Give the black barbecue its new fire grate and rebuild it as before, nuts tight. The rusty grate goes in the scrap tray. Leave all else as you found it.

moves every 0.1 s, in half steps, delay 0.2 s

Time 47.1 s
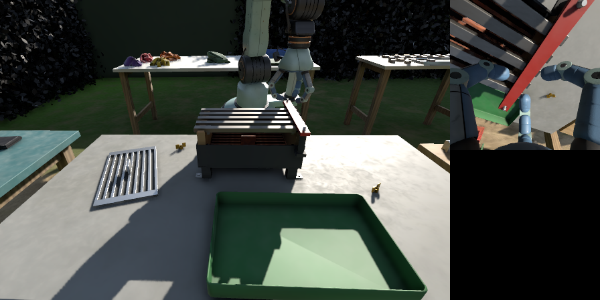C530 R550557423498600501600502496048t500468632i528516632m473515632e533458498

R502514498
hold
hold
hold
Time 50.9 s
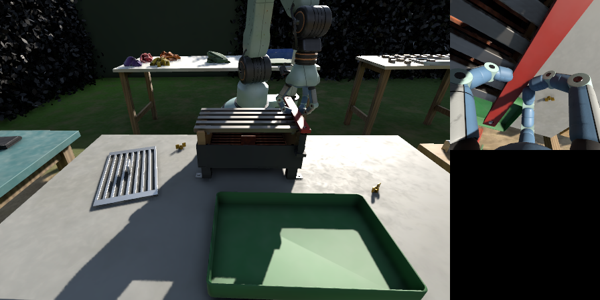C530 R557567421500600501600500495019t500474633i508511629m492511629e535459492

R500496500
R500488500
R500482500
R500478500
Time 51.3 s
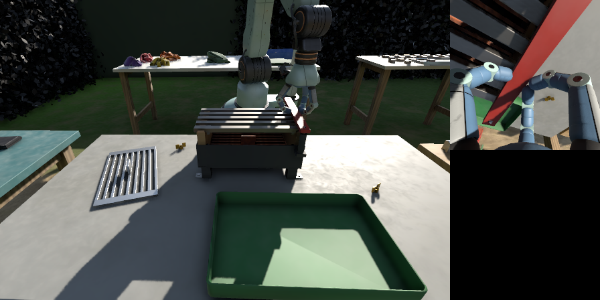C530 R557567421500600501600500495020t500473634i509510630m492510630e535459492

R500478500
R500486500
hold
Rt500523482i501483494m499483493
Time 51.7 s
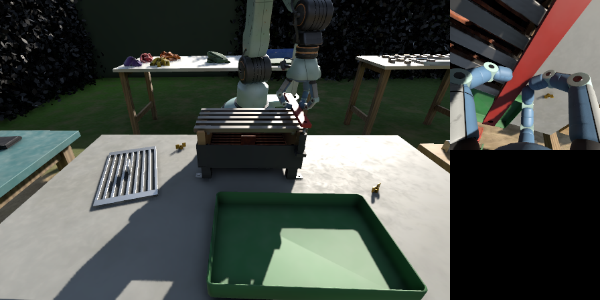C530 R557563421500600500600500495020t500473634i509510630m492510630e534458494

R500496500
hold
R498490502500502500500
R494484501
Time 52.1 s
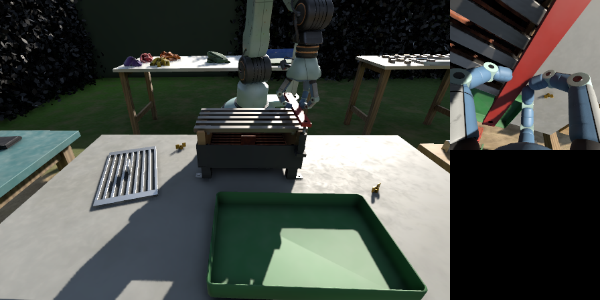C530 R557563421500600501600500495020t500473634i509510630m492510630e534458494

R482480504500508500500
R467480507500514500500
R449480511500522502500t500522487i490489487m511489486
R434484514500528502500
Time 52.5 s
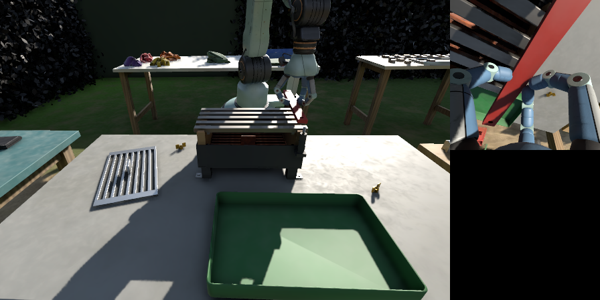C530 R555561421500600501600500492020t500473633i509510630m492510630e534458496

R424490519500532500500
R418494520500536500500
R413496524500538502500
R411498526502538502500
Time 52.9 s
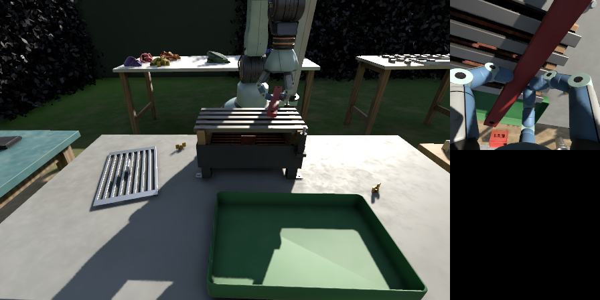C530 R539558425500600501595500469020t500474633i508511629m493511629e533457503

R411502530502538502500
R411504532500540502500
R408504536500542502500
R410504538502542502500m509487488
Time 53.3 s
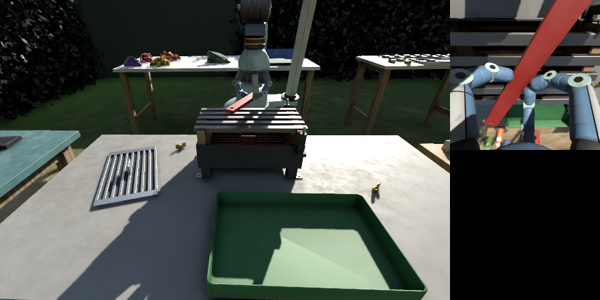C530 R519558432501600501582500443020t500474634i508511629m493512629e536457507

R410506540502542502500
R412508540500540502500i491487489m507487490
R412508544502540502500
R413508546502542502500
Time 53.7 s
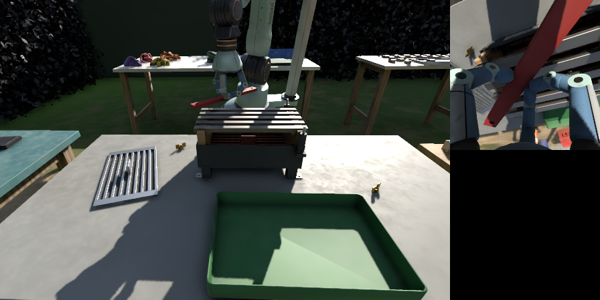C530 R502560439501600501563500422019t500475633i507512628m494512628e540457507

R413510546502542502500
R415512548502540502500
R417516548502540502500
R423520549502538502500
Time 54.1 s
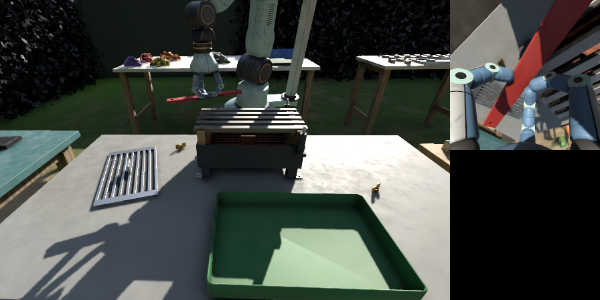C530 R481562451501600500532500405019t500475633i507512628m494512628e539458501

R433528546502534502500
R446538537502528502500
R459554528502520502500
R470568521502514502500i492487490m507486491
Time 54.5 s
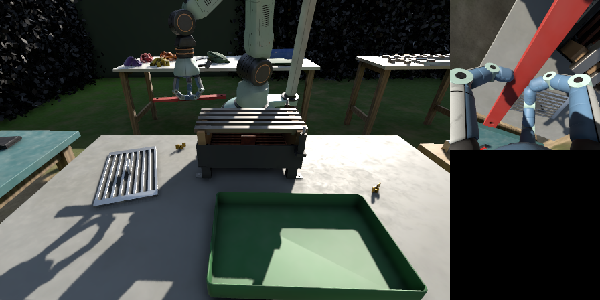C530 R467567460501600500508500400019t500475633i507512628m494512628e532458494

R481572514500510500500
R489572507500506500500
R498570504
R500566500
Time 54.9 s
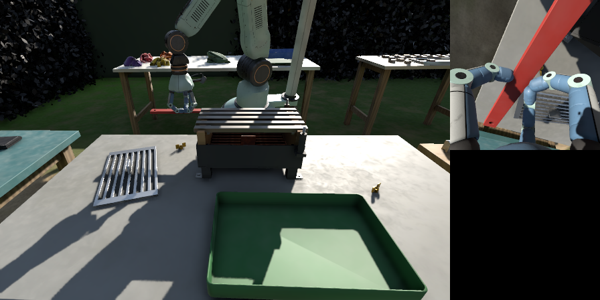C530 R460581465501600500496500400019t500475633i507512628m494512628e521461488

R500564500
R500564500
R502560502
R502552502
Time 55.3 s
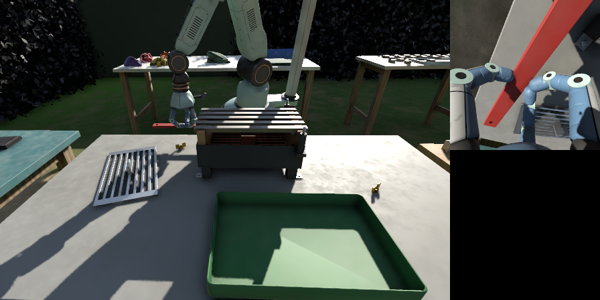C530 R459599465501600501495501400019t500475633i507512628m494512628e510465481

R502540500
R500528500
R500518500t500520486i492486489m506486491
R500512500
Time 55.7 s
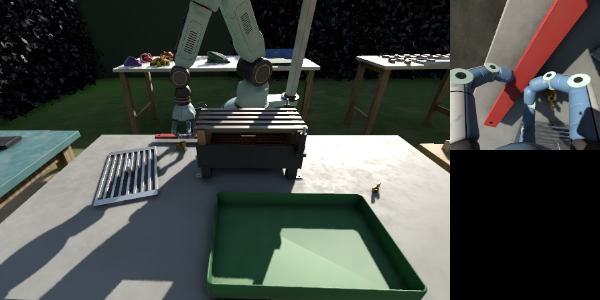C530 R459610466501600501495501400019t500475633i507512628m494512628e501470476

hold
hold
hold
R500500500t500516490i492492492m506491493
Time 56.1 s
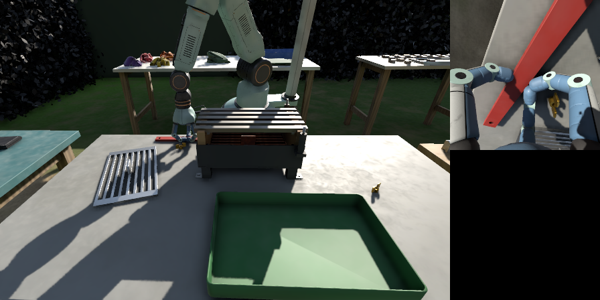C530 R459613466500600501495501400019t500475633i507512628m494512628e498472474

Rt500506497i498496498m502496498
Rt500499501i501500500m499500500
Rt500497504i503501500m497501500
Rt500496507i505503500m495503500
Rt500492507i515506503m485506503
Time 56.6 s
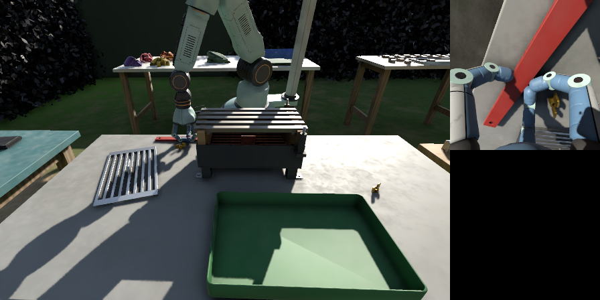C530 R459613466500600500495500400020t500474634i507512628m494512628e498472474

Rt500487506i516504503m484504504
Rt500486503i513502503m485502504
Rt500484503i508500502
Rt500489500m495500501
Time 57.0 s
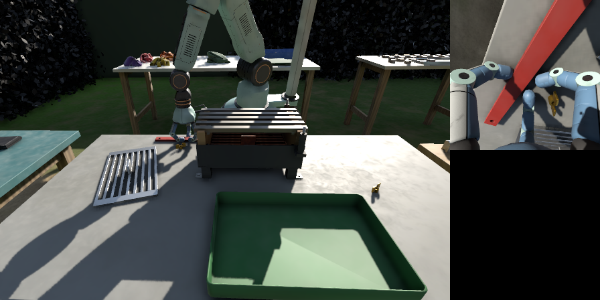C530 R459612466500600501496501400036t500472638i519516630m482516630e498472474

Rt500489501
R502498502t500492499
R502488502t500492501
R500472500t500497502
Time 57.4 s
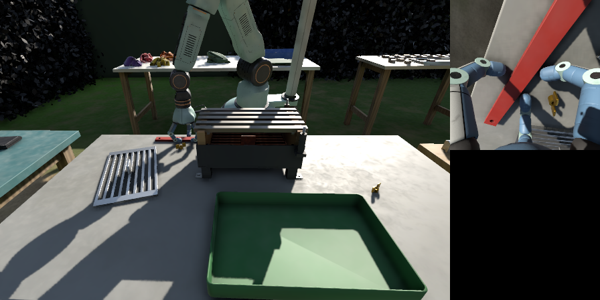C530 R459612466500600501496501400051t500462637i526516632m474516632e498472474

R500462500t500507499
R500466500t500512495
R500478500t500512494
R500490500
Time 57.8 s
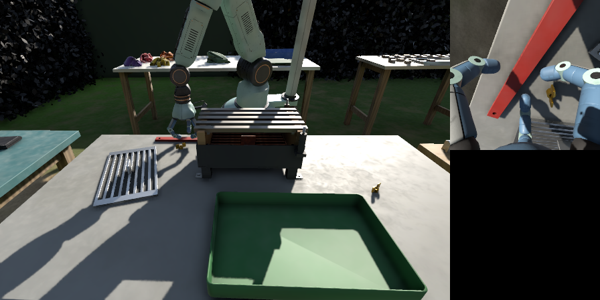C530 R459607466500600501495501400055t500456639i527516632m473516632e502469477

Rt500503499
R500500500
Rt500501500
Ri501500501m499500501
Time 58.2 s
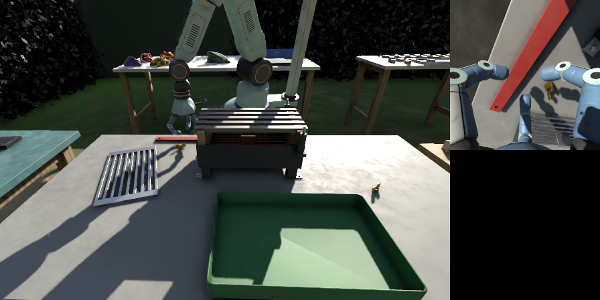C530 R459604466500600501495501400047t500468633i527516632m473516632e505468478

Rt500495505i506503506m494503506
Rt500481512i519511514m481510514
Rt500463514i529517514m471517514
Rt500462509i534519509m467519509
Rt500470501
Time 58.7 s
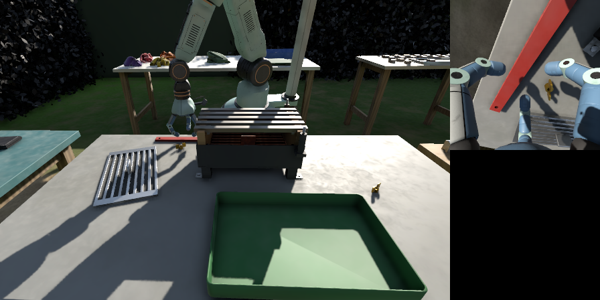C530 R459604466500600501495501400072t500457642i538522643m462522643e505468478

Rt500483498i516509498m484509498
hold
hold
hold
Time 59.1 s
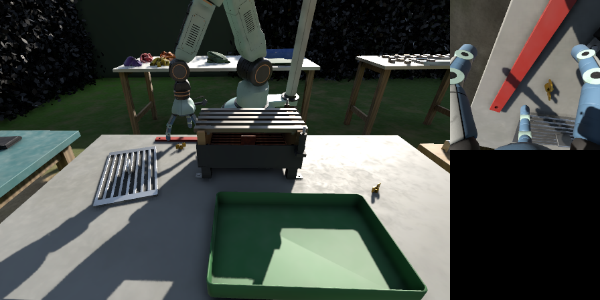C530 R459604466500600501495501400142t500420647i568539647m432539647e505468478

hold
R500492500t500506500i494497500m506497500
R500482500t500513500i489494500m511494500
R500466500t500512500i489494500m511494500
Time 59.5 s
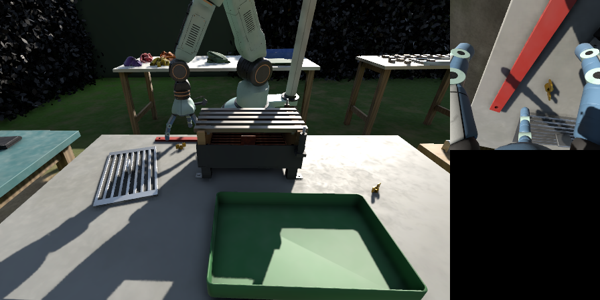C530 R459604466500600501495501400142t500418646i570540646m430541646e505468478

R500450500t500510500i490494500m510494500
R500436500t500506500i490494500m510494500
R500428500t500505500i490494500m510494500
R500424498t500505500i490494500m510494500
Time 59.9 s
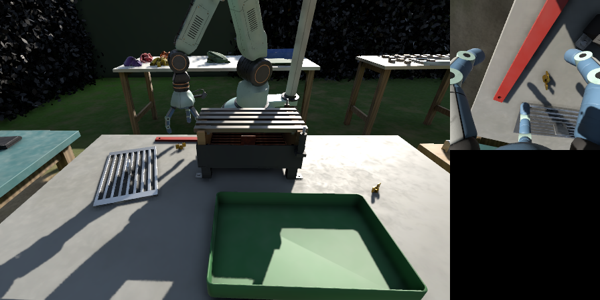C530 R459595466500600500495500400117t500433647i557533647m443533647e510465482

R502422498t500507500i490494500m510494500
R505420494t500508500i490494500m510494500
R509420489t500509500i490494500m510494500
R518426480502500500500t500509500i490494500m510494500
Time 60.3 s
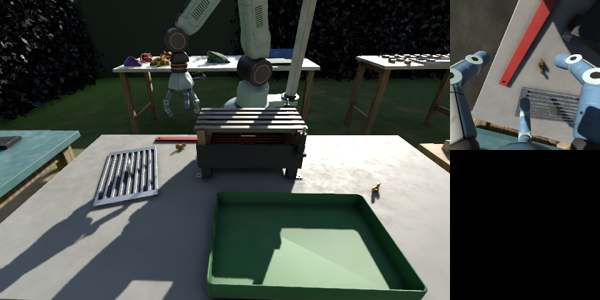C530 R459577465500600500495500400093t500440647i545526647m455526647e522460488

R527436470t500509500i490494500m510494500
R538456459504500498500t500508500i489494500m510494500
R547474448t500511500i489494500m511494500
R558482435504500498500t500512500i495497500m506497500
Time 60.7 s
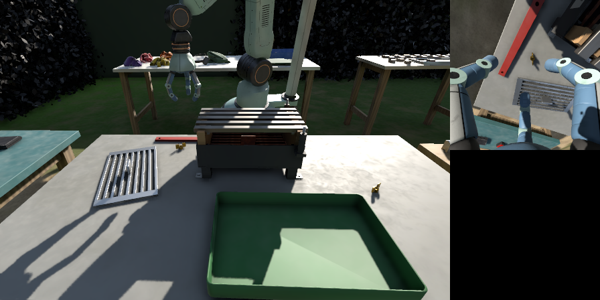C530 R463563461499600501495501400071t500450647i535520647m465520647e532458494

R567484428504500498500t500512500i495497500m505497500
R573486425504500498500t500513500m503498500
R574488421504500498500t500503499i494497498m506497498
R576488419504500498500t500511496i483491493m517490493
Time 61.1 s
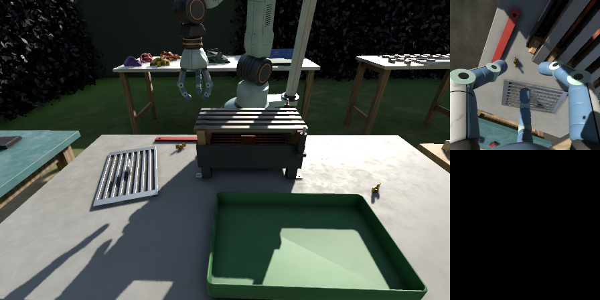C530 R475558448500600505495505400049t500463647i526515647m474515647e535458496

R574490419504500498500t500504499i496498499m504498499
R574492421504500498500t500512497i490494496m510494496
R574494421502500496500t500498502i506503503m494503503
R572498422502500496500t500498502i508504503m492504503
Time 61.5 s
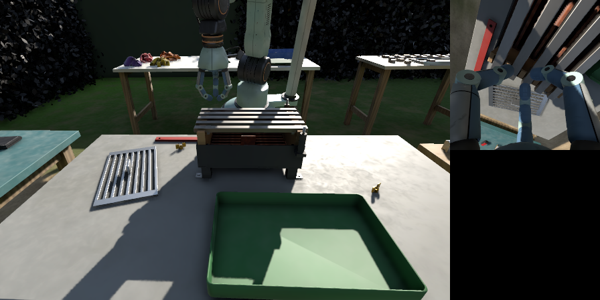C530 R493555428499599510495510401025t500474645i515509644m485509643e533459493

R569504424504500498500
R563516430504500498500
R558526437
R542534454500500498500m499501500
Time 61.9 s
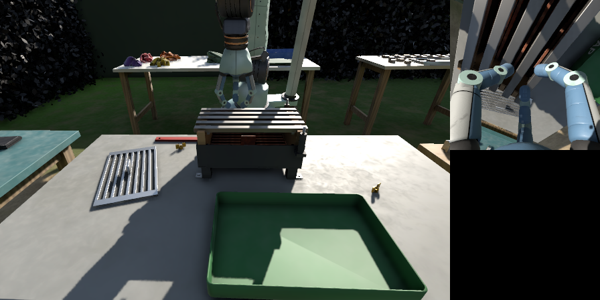C530 R507555413500599513495513401034t500474647i521512646m479512646e531461484

R529538471500500498500
R513532485
R505522494
R500510498
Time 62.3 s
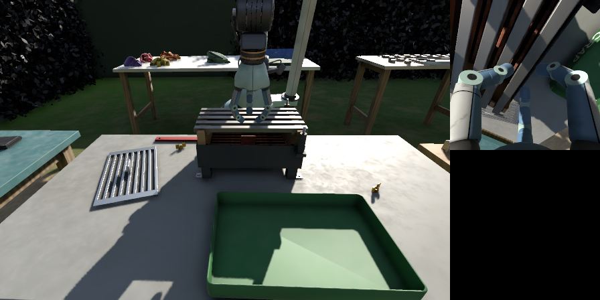C530 R517562402500599515495515401037t500473647i523513647m477513646e531465473

R500504500500500500500
hold
hold
R498508500
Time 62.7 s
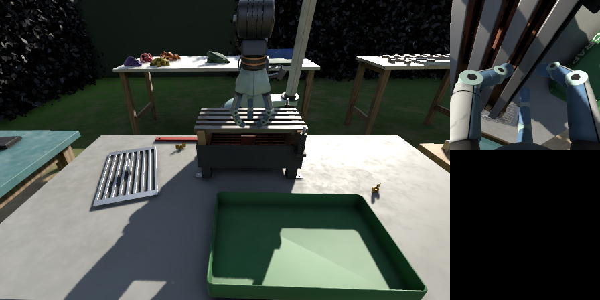C530 R518564402500599515495515401038t500473647i523513647m477513646e530466471

R498518498
R500526498
R500528498
R500524500
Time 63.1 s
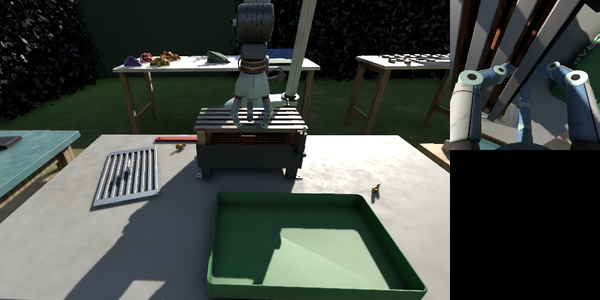C530 R517566402500599515495515401038t500473647i523513647m477513646e530467471

R500518500
hold
R500502500
Rt500499500
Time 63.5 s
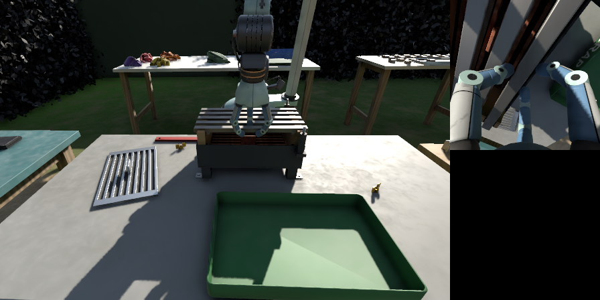C530 R517572402500599515495515401037t500474647i523513647m477513646e530468468

hold
Rt500506500i495497500m505497500
Rt500503499i497498499m503498499
Rt500511496i486492494m513492494
Rt500519490i477487486m523487486
Rt500526486i471484479m529484480
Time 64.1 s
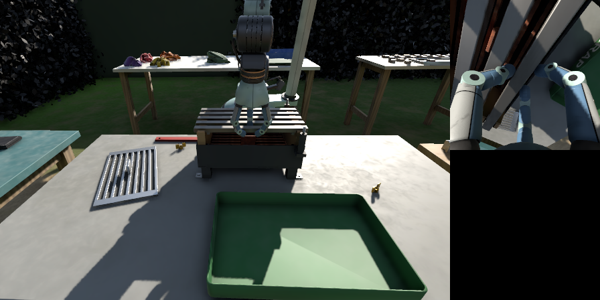C530 R517572402500599515495515401031t500476647i520511646m480512646e530468468

Ri478486483m521486484
Rt500526486i483485486m517486486
R500492498m516486487
R500484498
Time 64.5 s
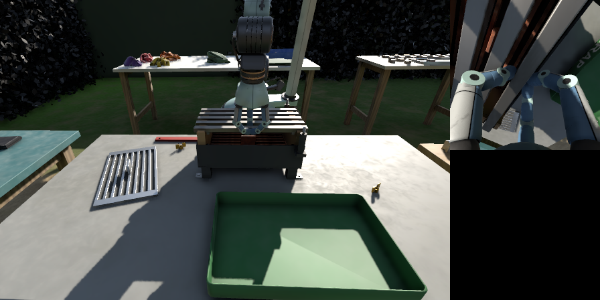C530 R517572402500599515495515401012t500478645i506508640m494508640e530468468

R500474498
R500466498
R500468498
R500478500
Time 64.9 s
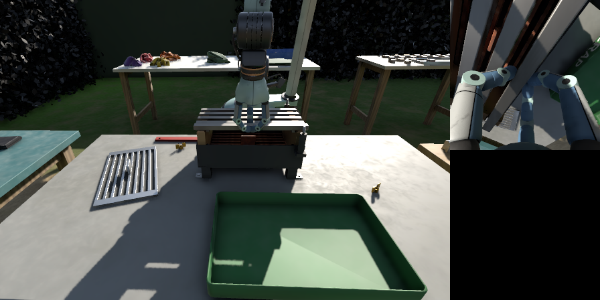C530 R517570402500599515495515401012t500479645i505509641m494509641e530467469

R500484500
hold
hold
hold
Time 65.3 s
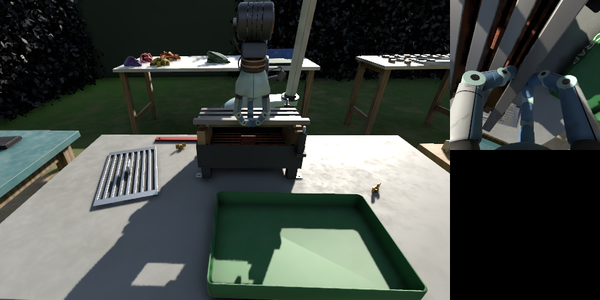C530 R518565402500599515495515401012t500479645i505509641m494509641e530467471

R508492505
R517486510
R535478517
R552470527502500500500
R571462537
